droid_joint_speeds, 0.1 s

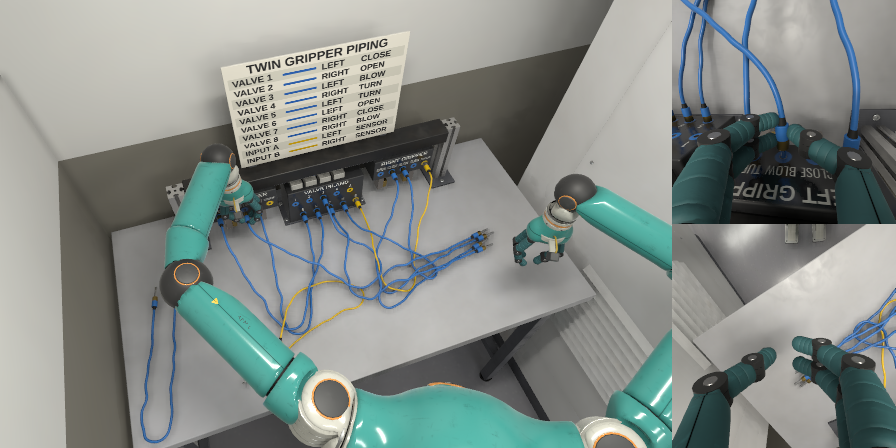R joints 129 69 -86 99 112 -92 -32, 499 -182 203, -1 0 -100, 1 100 0, 15, tips 0 -16 146, 12 16 146, -12 16 147. L joints 107 90 -84 66 110 -85 -68, 554 512 132, 8 -11 -99, -37 92 -13, 7, tips 0 11 144, 12 -13 146, -12 -13 146. Torso joints 406. Base. Camera -127 199 1128, 57 7 -82, 14 -99 2

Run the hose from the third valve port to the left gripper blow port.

[0.00, 0.00, 0.00, -0.01, 0.00, 0.00, 0.00, 0.88, 0.000, 0.000, 0.000, 0.000, 0.000, 0.000, 0.000, 0.000, 0.000, -0.01, -0.08, 0.01, -0.17, 0.00, -0.03, -0.09, 1.00, 0.000, -0.072, -0.049, 0.000, 0.059, -0.040, 0.000, 0.069, -0.040, 0.000, 0.000, 0.000, 0.00]
